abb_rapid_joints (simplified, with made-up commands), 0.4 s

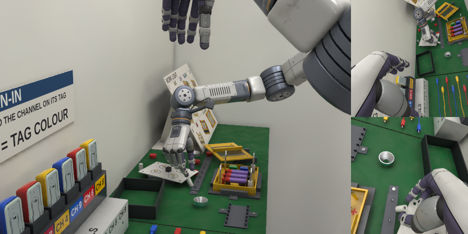R joints 43 33 -53 72 82 -75 -44, 524 -169 55, -30 -7 -95, 28 95 -16, 12, tips 15 28 125, 15 65 126, 6 43 75, -10 40 66, -21 39 59. L joints 76 68 -41 111 112 -91 -17, 440 270 479, 0 0 -100, -42 91 0, 96, tips 15 12 123, 21 -106 124, 4 -106 125, -13 -107 122, -28 -104 102. Torso joints 762. Base. Camera 307 1038 538, 20 -95 -25, -98 -22 2
T_ROB_R: MoveAbsJ [43.0,32.7,-52.6,72.3,81.8,-75.0,-44.2], v10, fine, tool0;
T_ROB_R: g_MoveTo 11.7;
T_ROB_R: Set_thumb [14.9,27.6,124.8];
T_ROB_R: Set_index [15.1,65.4,125.9];
T_ROB_R: Set_middle [6.3,43.2,74.5];
T_ROB_R: Set_ring [-9.7,40.1,65.7];
T_ROB_R: Set_little [-21.1,39.0,59.2];
T_ROB_L: MoveAbsJ [76.4,67.8,-40.8,111.0,111.5,-90.7,-17.0], v10, fine, tool0;
T_ROB_L: g_MoveTo 96.0;
T_ROB_L: Set_thumb [15.0,12.0,123.1];
T_ROB_L: Set_index [21.1,-105.7,124.2];
T_ROB_L: Set_middle [4.0,-106.2,125.3];
T_ROB_L: Set_ring [-12.5,-106.9,121.5];
T_ROB_L: Set_little [-28.1,-104.4,102.2];
Set_torso [762.0];
Set_base [0.0,0.0,0.0];

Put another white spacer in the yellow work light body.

T_ROB_R: MoveAbsJ [45.6,25.1,-50.7,50.7,90.5,-82.5,-52.2], v300, fine, tool0;
T_ROB_R: g_MoveTo 12.3;
T_ROB_R: Set_thumb [15.0,27.6,124.8];
T_ROB_R: Set_index [14.9,65.7,125.9];
T_ROB_R: Set_middle [6.2,43.1,74.5];
T_ROB_R: Set_ring [-9.8,40.4,65.4];
T_ROB_R: Set_little [-21.1,39.5,58.5];
T_ROB_L: MoveAbsJ [76.4,67.9,-40.8,111.1,111.6,-90.7,-17.0], v10, fine, tool0;
Set_base [0.0,0.1,0.0];
